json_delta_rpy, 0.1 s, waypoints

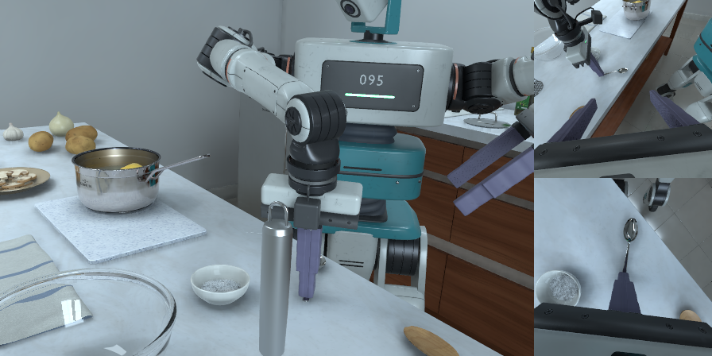R 563 -86 917, -14 1 -99, 9 100 0, 0. L 493 125 1061, -8 -69 -72, -99 11 0, 114. Camera 1238 -60 1294, -94 -13 -30, -15 99 4

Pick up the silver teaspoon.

{"right": {"position": {"x": -0.3, "y": 0.0, "z": 6.6}, "rotation": {"roll": 0.2, "pitch": 0.1, "yaw": 0.6}}, "left": {"position": {"x": -0.2, "y": 0.1, "z": 0.7}, "rotation": {"roll": 0.2, "pitch": -0.2, "yaw": -0.1}}}
